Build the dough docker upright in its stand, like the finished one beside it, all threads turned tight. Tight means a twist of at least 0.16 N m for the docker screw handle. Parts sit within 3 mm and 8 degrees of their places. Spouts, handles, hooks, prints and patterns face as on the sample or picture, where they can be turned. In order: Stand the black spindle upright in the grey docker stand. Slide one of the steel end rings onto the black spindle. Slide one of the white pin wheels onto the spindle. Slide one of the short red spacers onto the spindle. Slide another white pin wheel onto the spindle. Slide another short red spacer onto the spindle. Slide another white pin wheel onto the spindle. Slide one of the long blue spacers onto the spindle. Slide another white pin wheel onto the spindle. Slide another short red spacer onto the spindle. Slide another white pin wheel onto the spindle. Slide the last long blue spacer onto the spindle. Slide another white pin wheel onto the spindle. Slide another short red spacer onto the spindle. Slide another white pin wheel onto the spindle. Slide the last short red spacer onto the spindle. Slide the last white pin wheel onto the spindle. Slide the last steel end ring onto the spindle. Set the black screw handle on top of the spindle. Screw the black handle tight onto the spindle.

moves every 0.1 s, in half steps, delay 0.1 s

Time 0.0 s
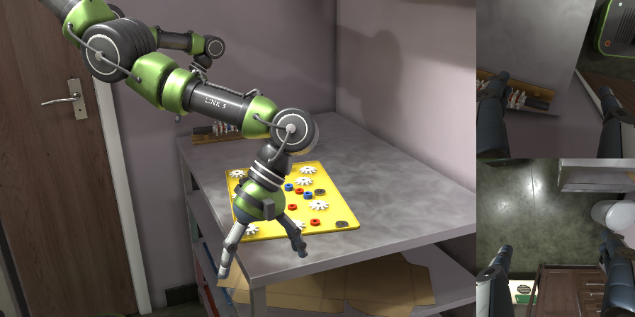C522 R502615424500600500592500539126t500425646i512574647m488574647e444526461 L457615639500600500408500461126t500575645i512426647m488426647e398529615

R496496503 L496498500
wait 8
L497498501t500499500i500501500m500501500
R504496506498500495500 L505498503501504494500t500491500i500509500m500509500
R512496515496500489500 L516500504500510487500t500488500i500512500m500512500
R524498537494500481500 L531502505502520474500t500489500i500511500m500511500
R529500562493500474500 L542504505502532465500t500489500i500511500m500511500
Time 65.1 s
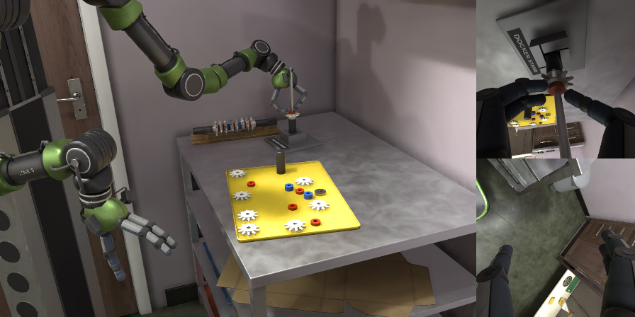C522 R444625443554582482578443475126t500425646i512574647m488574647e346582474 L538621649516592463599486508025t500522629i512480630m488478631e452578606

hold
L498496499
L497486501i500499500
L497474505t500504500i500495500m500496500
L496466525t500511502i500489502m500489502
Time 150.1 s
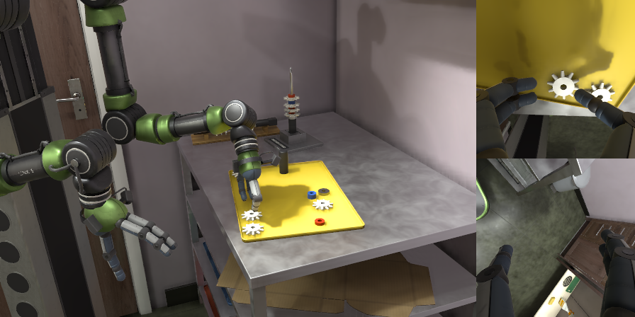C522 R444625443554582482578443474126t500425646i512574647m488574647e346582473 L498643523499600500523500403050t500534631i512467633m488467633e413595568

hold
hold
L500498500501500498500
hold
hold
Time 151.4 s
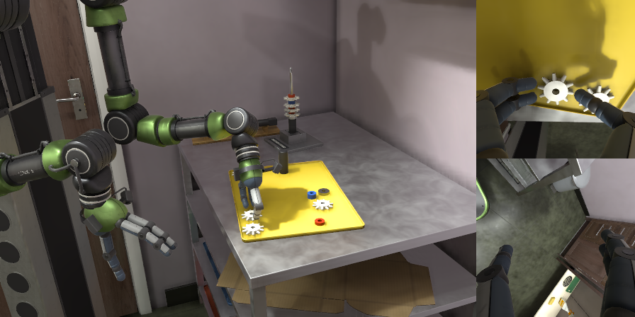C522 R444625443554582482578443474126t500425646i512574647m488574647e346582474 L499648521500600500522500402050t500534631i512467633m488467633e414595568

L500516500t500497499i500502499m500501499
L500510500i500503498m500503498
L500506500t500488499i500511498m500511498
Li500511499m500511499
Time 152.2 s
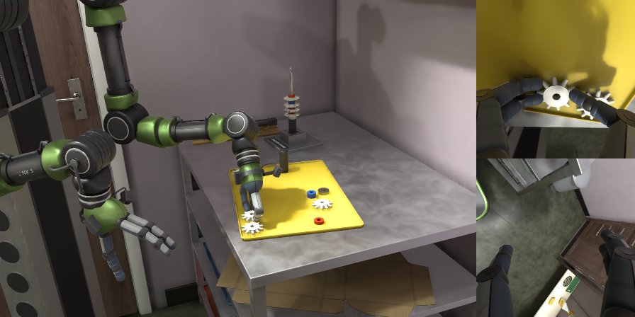C522 R444625443554582482578443474126t500425646i512574647m488574647e346582474 L499650521500600500522500402035t500527630i512474632m488475631e414595568

Lt500495498i500505498m500503499
L497502501i500505499
L497500501
L497498501
L497492501
L499482502
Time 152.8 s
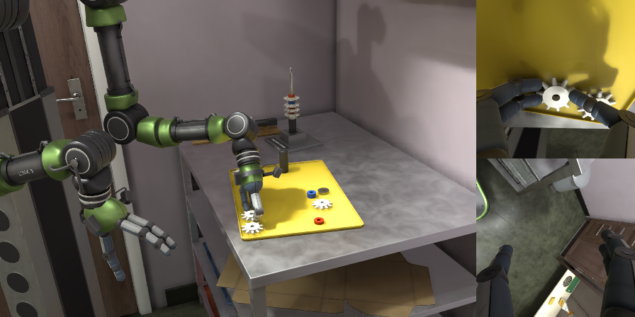C522 R444625443554582482578443474126t500425646i512574647m488574647e346582474 L499650521500600500522500402034t500526629i512474630m488475630e414595568

L501470507500498500500
L505458516500492500500
L510440534500482500500
L516420557500472500500t500495499i500505499m500503500
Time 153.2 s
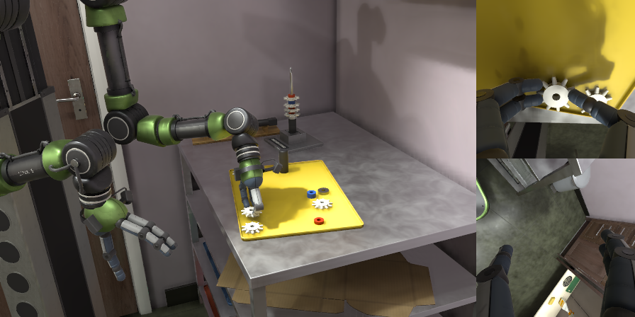C522 R444625443554582482578443474126t500425646i512574647m488574647e346582474 L499645523500600500524500403032t500525629i512475630m488476630e414595568

L523406579500466500500
L527402597500460500500t500494498i500506498m500504499
L531404607500458500500
L532408615500458500500
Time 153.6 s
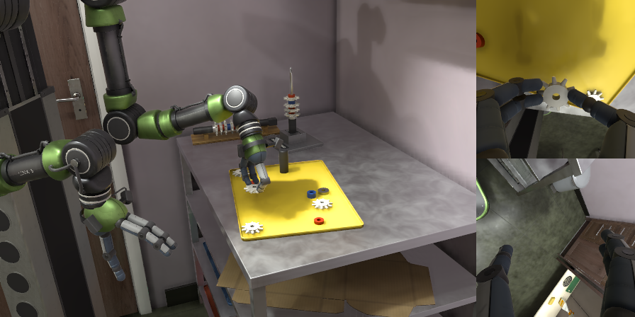C522 R444625443554582482578443474126t500425646i512574647m488574647e346582474 L503631535500600500542500409032t500525629i512475631m488476631e414595568

L535412618502458501500
L535414621502458501500
L536416624502456501500
L536420624502456501500
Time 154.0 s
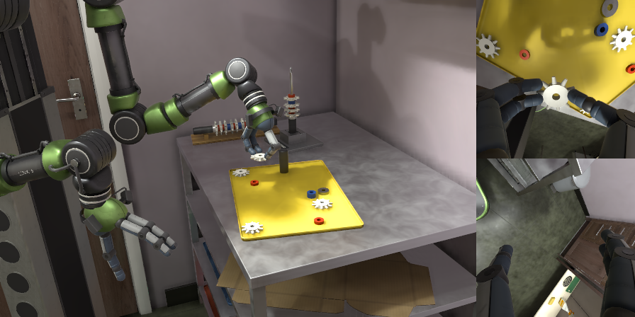C522 R444625443554582482578443474126t500425646i512574647m488574647e346582474 L509617554500600499562500422032t500524629i512475631m488476631e420595568

L537422626502458501500
L537424626502458501500
L536426628503458499500i500507497m500505498
L536428628503456499500
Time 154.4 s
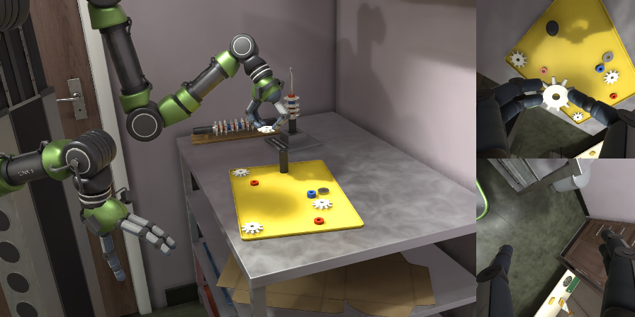C522 R444625443554582482578443474126t500425646i512574647m488574647e346582474 L515604574500600499579500439032t500524629i512475631m488476631e431593571

L537430631501458498500
L537430631500458500500
L539432632500458500500
L537434631502458501500
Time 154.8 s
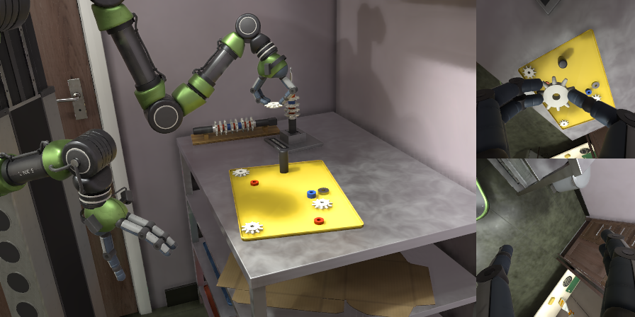C522 R444625443554582482578443474126t500425646i512574647m488574647e346582474 L521595592500600499590500456032t500525629i512475631m488477631e440591577

L538438633502456501500
L538440633503456499500
L537444635503456499500
L539446636503458499500
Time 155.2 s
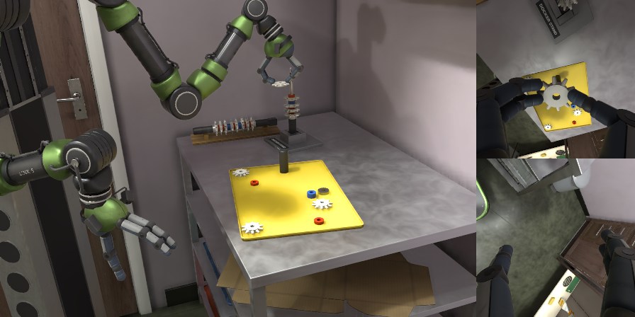C522 R444625443554582482578443475126t500425646i512574647m488574647e346582474 L528584617500600499598500482032t500525629i512475631m488477631e455583590

L538452633501460498500
L535458625501462498500
L528468604501468498500
L521478578503476499500
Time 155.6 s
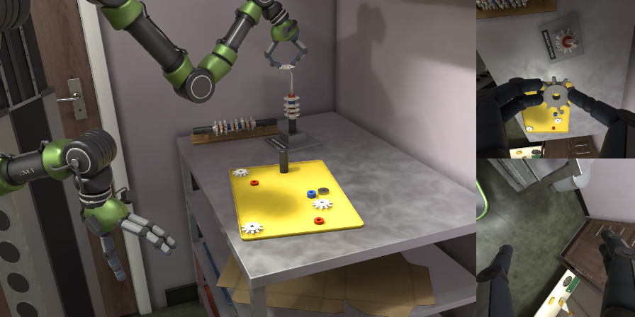C522 R444625443554582482578443475126t500425646i512574647m488574647e346582474 L535577638500600499600500504032t500525629i512475631m488477631e463575601

L511486548503484499500
hold
L500494509
hold
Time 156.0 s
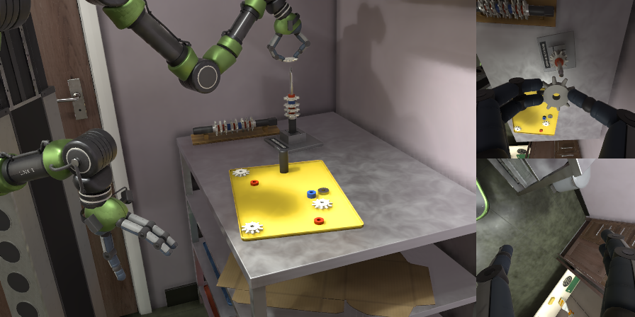C522 R444625443554582482578443475126t500425646i512574647m488574647e346582474 L537575646500600500599500513032t500525629i512475631m488477631e465572604

hold
hold
L500506513
L504514527500498500500
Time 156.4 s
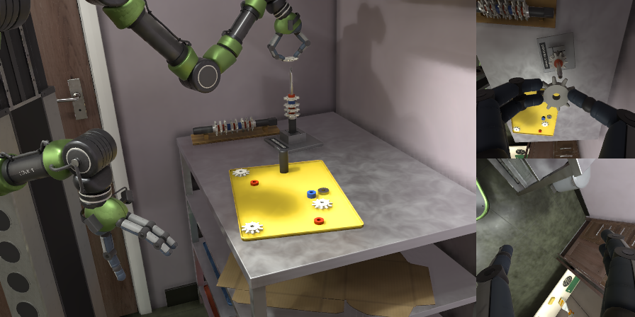C522 R444625443554582482578443475126t500425646i512574647m488574647e346582474 L537575647500600500599500514032t500525629i512475631m488477631e465572604

L504522527
L501526516
L497526505
L498524499
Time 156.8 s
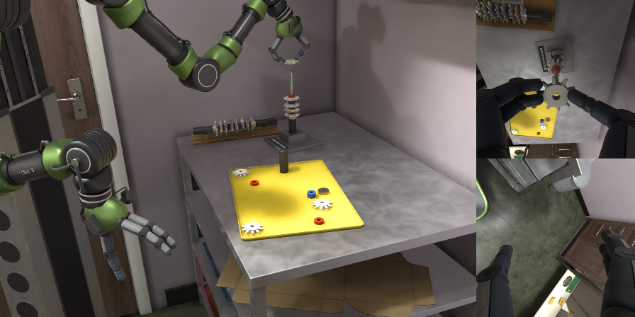C522 R444625443554582482578443475126t500425646i512574647m488574647e346582474 L538579651500600500599500514032t500525629i512475631m488477631e464572605

L497524496
L497526496
L496532498498500499500
L498538499494500499500
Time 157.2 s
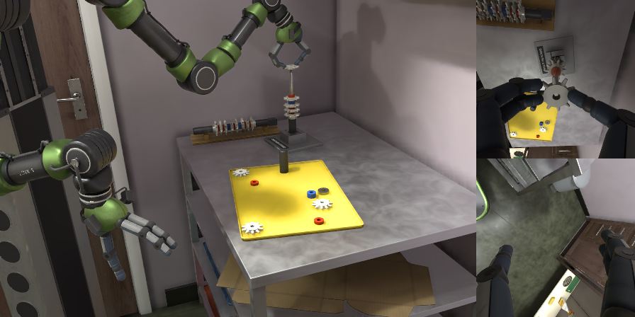C522 R444625443554582482578443475126t500425646i512574647m488574647e346582474 L538584650500600500599500514032t500525629i512475631m488477631e462573604

L497544501484500496500
L497550501473500495500
L496556500462500495500
L497558501458500495500
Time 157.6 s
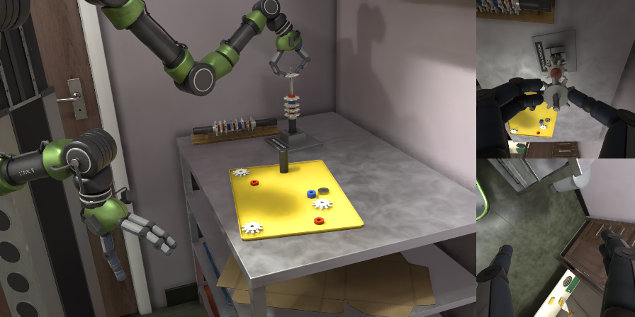C522 R444625443554582482578443475126t500425646i512574647m488574647e346582474 L538591650502599488599500514031t500524629i512475630m488477631e460574605

L496558500456500494500
L496558500460500495500t500495500m500505497
L498552499469500495500
L498548499
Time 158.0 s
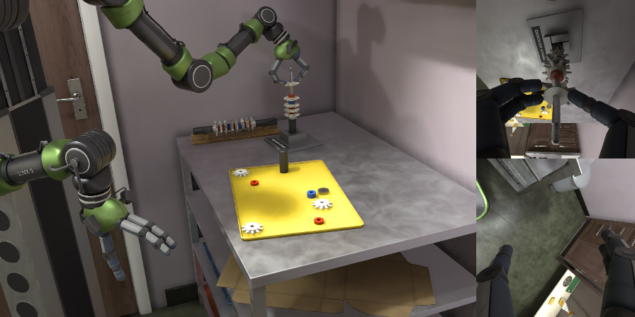C522 R444625443554582482578443474126t500425646i512574647m488574647e346582474 L538598650504595469599500514032t500525629i512475629m488476631e459573609

L498536499t500498500i500505500m500503498
L497528496496500500500i500504500m500499501
L497522496t500499500i500501500m500499500
L499512497t500501500i500499500
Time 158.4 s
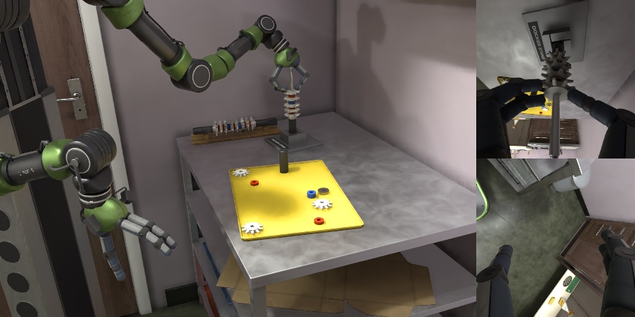C522 R444625443554582482578443475126t500425646i512574647m488574647e346582474 L538604650505593463599500514030t500524630i512475630m488479630e458573610

Lt500503500i500497500m500497500
Lt500504500i500496500m500496500
L499504497t500506500i500495500m500495500
Lt500509501i500492505m500490501
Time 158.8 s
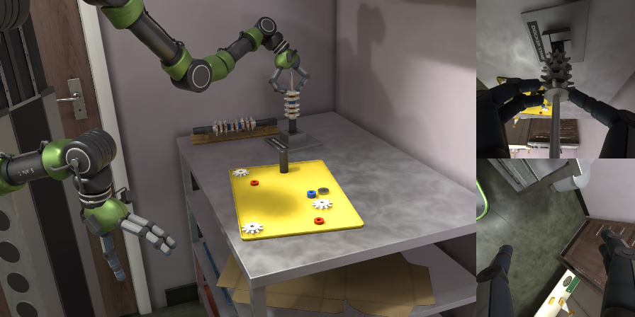C522 R444625443554582482578443475126t500425646i512574647m488574647e346582474 L538605650505593463599500514035t500526629i512472629m488477629e458573610

Lt500509501i500496502
Li500498500
Lt500501500i500501498
hold
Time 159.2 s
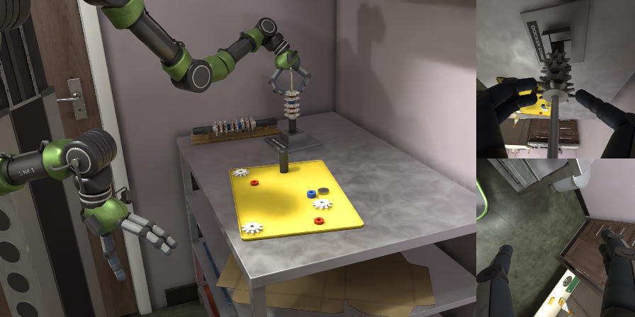C522 R444625443554582482578443475126t500425646i512574647m488574647e346582474 L538605650505593463599501514050t500535630i512468631m488468630e458573610

L496496498t500498500
hold
hold
L498496499
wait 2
L498486499
L496474504t500496500i500504500m500505500
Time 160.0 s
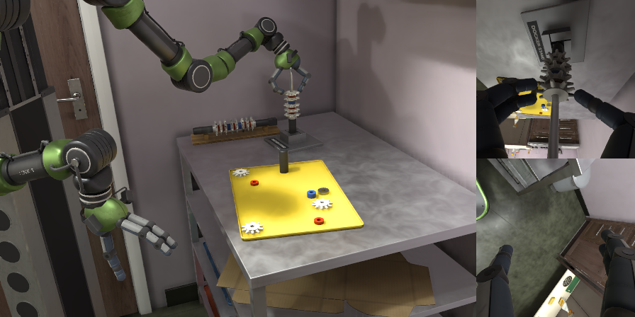C522 R444625443554582482578443475126t500425646i512574647m488574647e346582474 L538605650505593463599501514048t500533630i512468631m488468630e458573610

L495466524t500495500i500505500
L490464546i500505500
L487468561t500495500i500505500m500505500
L487470561t500495500i500505500m500505500
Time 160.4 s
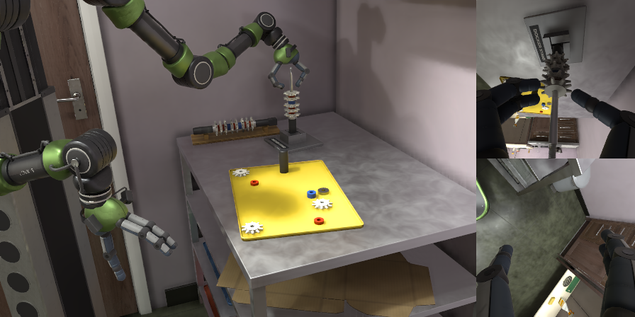C522 R444625443554582482578443475126t500425646i512574647m488574647e346582474 L538600655505593463599500514040t500529630i512473631m488472630e459571612

L490476542t500497499i500501500m500501500
L494478513503502499500t500498500i500502500m500502500
L496472476504504500500t500497499
L497464440507508499500t500499500
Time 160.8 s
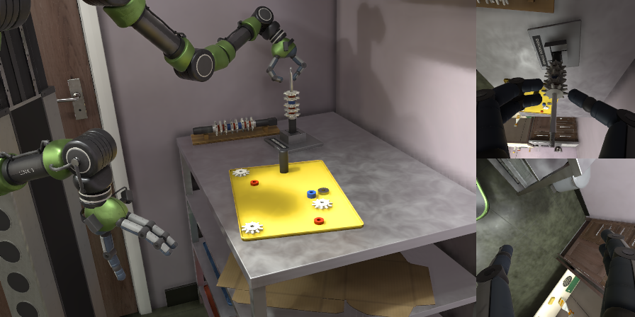C522 R444625443554582482578443475126t500425646i512574647m488574647e346582474 L536596660505593463599500513032t500525629i512476631m488475630e460567617

L496460406507512499500
L493464380510514498500
L490478365510516498500
L486494359512518499500
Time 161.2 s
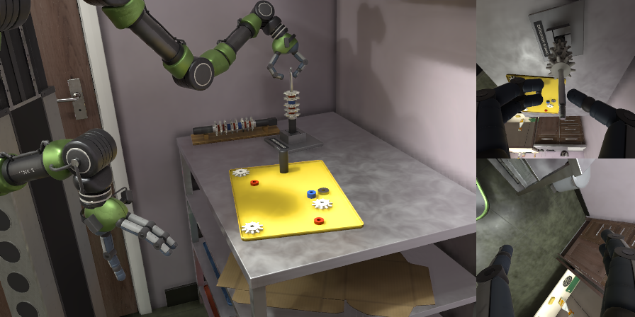C522 R444625443554582482578443474126t500425646i512574647m488574647e346582474 L536591644503595468600499506031t500524629i512476631m488476630e459574607

L485510356510518498500
L485522356510518498500
L487532357510516498500
L490538360510516498500
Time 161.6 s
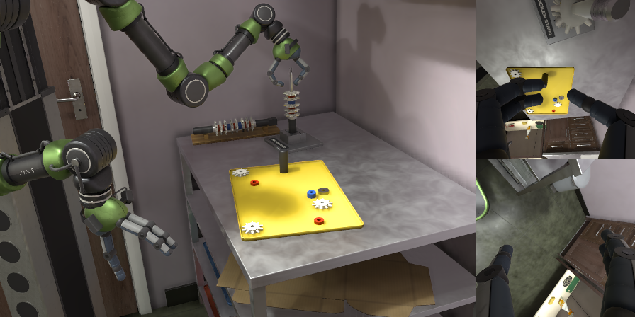C522 R444625443554582482578443475126t500425646i512574647m488574647e346582473 L534594621501597474600498497031t500524629i512477631m488476630e454582594

L491546361510518498500
L495552363510518498500
L498556367512518499500
L499560368512516499500
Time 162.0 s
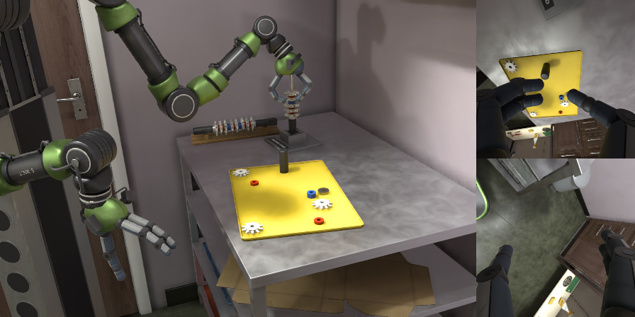C522 R444625443554582482578443475126t500425646i512574647m488574647e346582473 L534601602500598479599498488031t500524629i512477631m488476630e449587584

L503564369511516496500
L506568373511516496500
L509572375511518496500
L510576377510518498500
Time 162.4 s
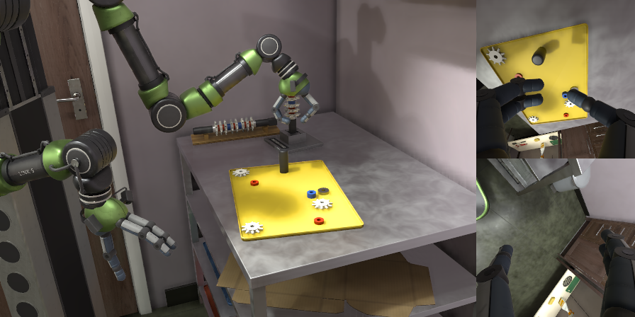C522 R444625443554582482578443474126t500425646i512574647m488574647e346582473 L535611581499599486598498479031t500524629i512477631m488476630e442590575

L512580378510518498500
L515582382511516496500
L516586387511516496500
L516590392511516496500
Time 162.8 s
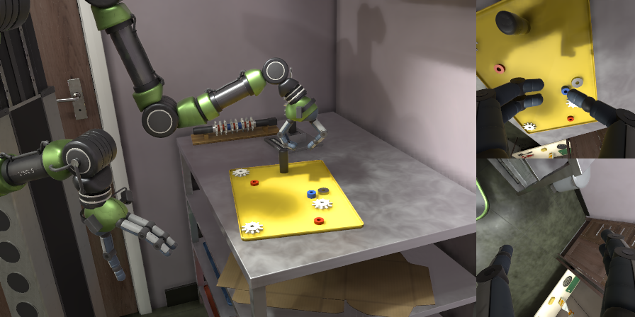C522 R444625443554582482578443474126t500425646i512574647m488574647e346582473 L537624562499600492595499469031t500524629i512477631m488476630e438592569

L515592404511516496500
L511588416510516498500
L506570438508512497500
L503550459
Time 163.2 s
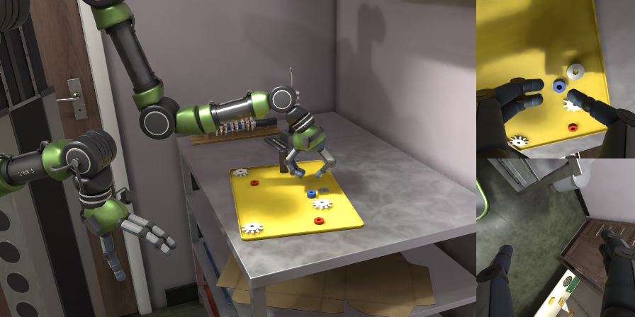C522 R444625443554582482578443474126t500425646i512574647m488574647e346582473 L540640546499600499592500460031t500524629i512477631m488476630e439591564

L500528478501504498500
hold
hold
hold
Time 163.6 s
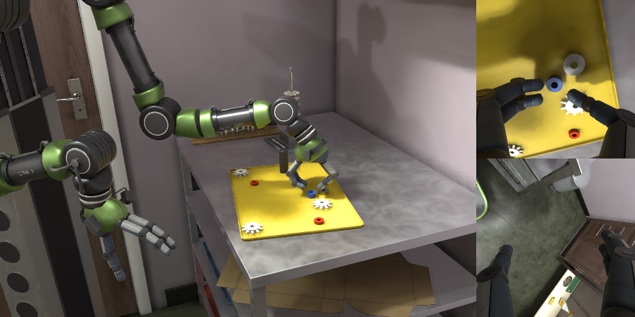C522 R444625443554582482578443474126t500425646i512574647m488574647e346582474 L540644543500600500591500459031t500524629i512477631m488476630e439591564

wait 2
L499500502
hold
L501500503
L499500502
hold
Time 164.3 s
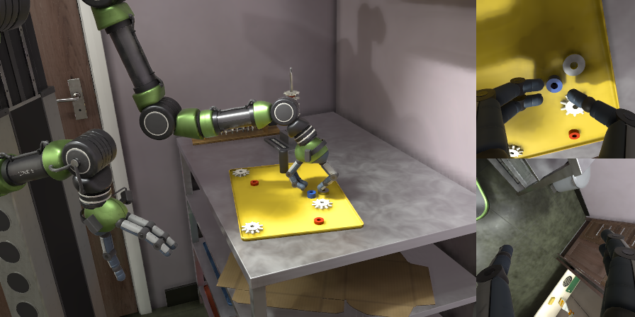C522 R444625443554582482578443474126t500425646i512574647m488574647e346582474 L541645543500600500591500459031t500524629i512477631m488476630e439591564

hold
L499508502
L499518502
L498526504
L499528502
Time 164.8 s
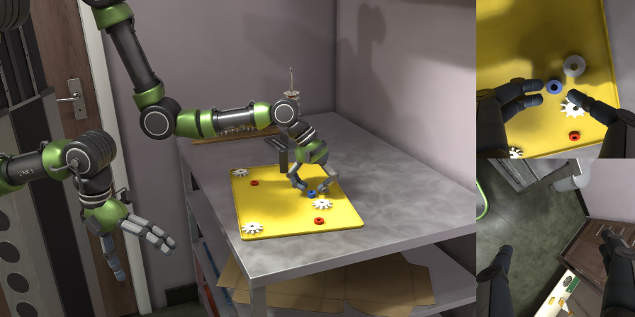C522 R444625443554582482578443474126t500425646i512574647m488574647e346582474 L541646543500600500591500459031t500524629i512477631m488476630e439591564

L497526501
L497522501
L497516501
hold
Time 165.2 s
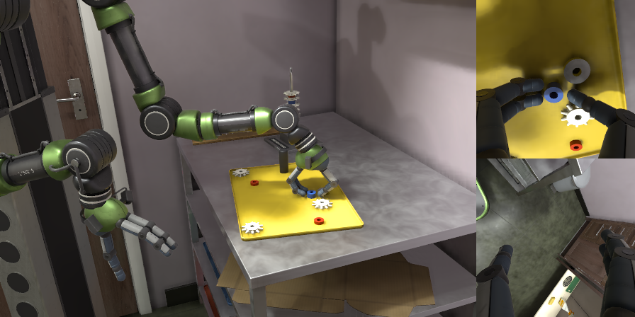C522 R444625443554582482578443474126t500425646i512574647m488574647e346582474 L541650543500600500591500459030t500524629i512477631m488476630e439591564

Lt500501501
Lt500497501i500504500m500504500
Lt500490501i500511500m500511500
Lt500499500i500502500m500501500
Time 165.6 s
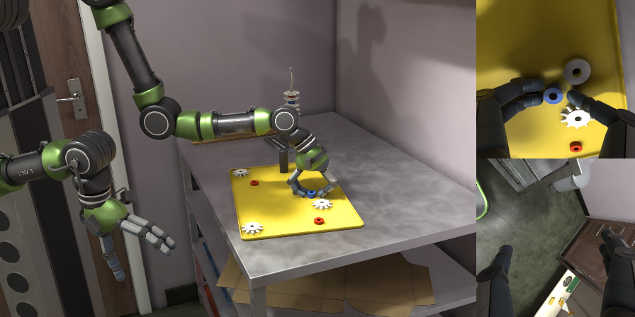C522 R444625443554582482578443474126t500425646i512574647m488574647e346582474 L541650543501600499591499459029t500523628i512477630m488477630e439591564

Lt500497499i500503499m500503499
Lt500497498i500503498m500503498
Lt500496499
hold
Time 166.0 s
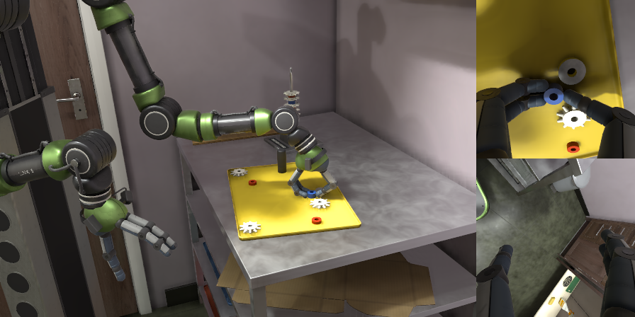C522 R444625443554582482578443474126t500425646i512574647m488574647e346582474 L541651543500600500591500459017t500517627i512483629m488483629e439591564

hold
L497500501
L497496501
L497488501
L498476504
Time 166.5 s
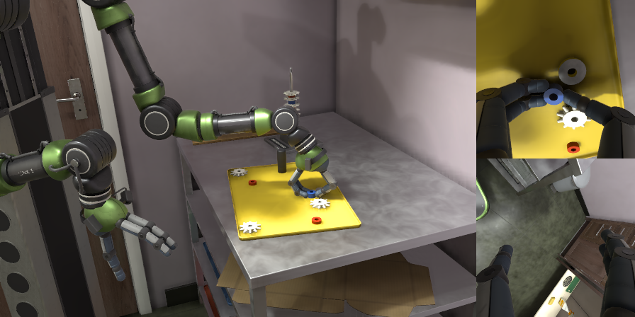C522 R444625443554582482578443474126t500425646i512574647m488574647e346582474 L541651543500600500591500459016t500516627i512483630m488483629e439591564

L498458513t500497499i500504499
L496440525500498500500
L496418547m500503499
L497402568500496500500
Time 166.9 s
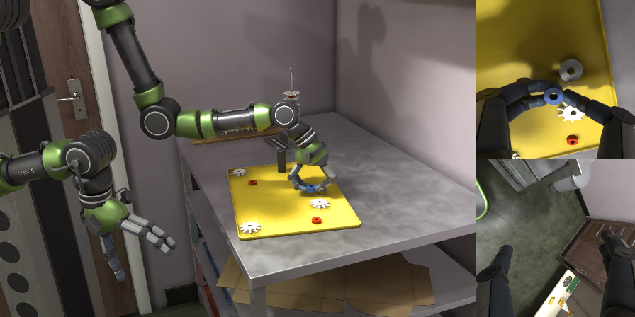C522 R444625443554582482578443474126t500425646i512574647m488574647e346582474 L541645545500600500591500459016t500516627i512483630m488483629e439591564

L497392586500496500500
L497392599502496501500
L495394607502496501500
L495396612502496501500
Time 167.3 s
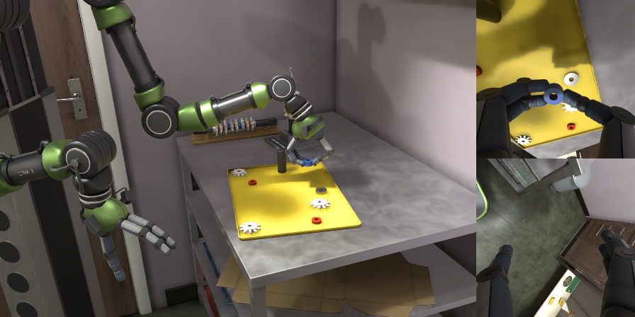C522 R444625443554582482578443474126t500425646i512574647m488574647e346582474 L541630557500600499592500461016t500516627i512483630m488483630e440591567

L495400616500494500500
L496404619500494500500
L494408623
L494410623502496501500
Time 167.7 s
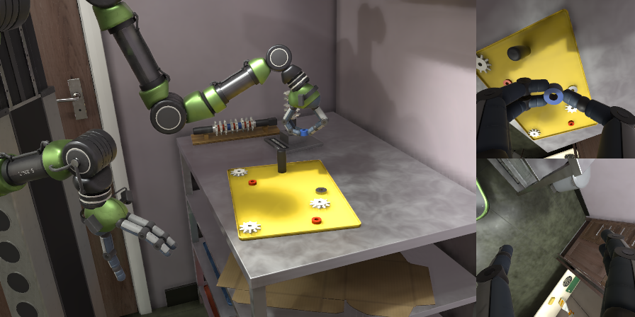C522 R444625443554582482578443474126t500425646i512574647m488574647e346582474 L540614576500600500593500464016t500516627i512483630m488483630e444590571

L495412625502496501500
L494414627502494501500
L494416627
L495418630500494500500
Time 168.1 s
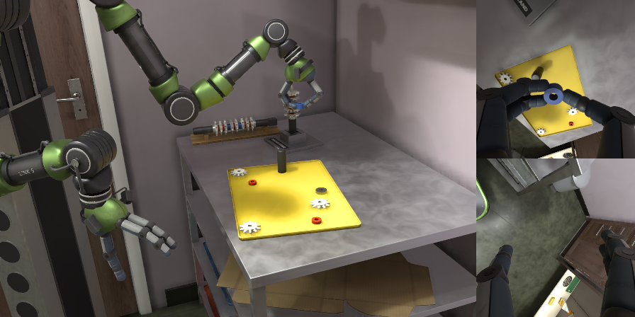C522 R444625443554582482578443474126t500425646i512574647m488574647e346582474 L540598598500600500594500466016t500516627i512483630m488483630e454585582

L494422631
L494424631500494500500
L495428634
L495432634502494501500
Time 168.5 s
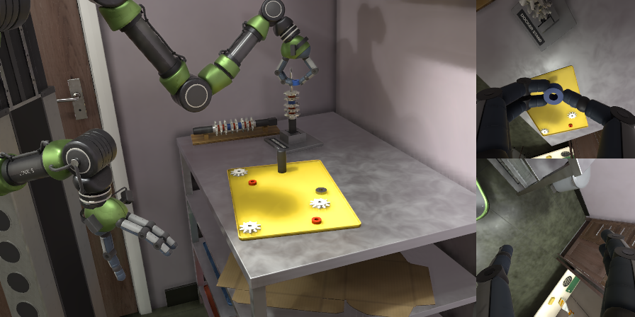C522 R444625443554582482578443475126t500425646i512574647m488574647e346582474 L539586619500600499595500469016t500516627i512483630m488483630e461578593

L494442631
L494452623502496501500
L493464597
L494476569
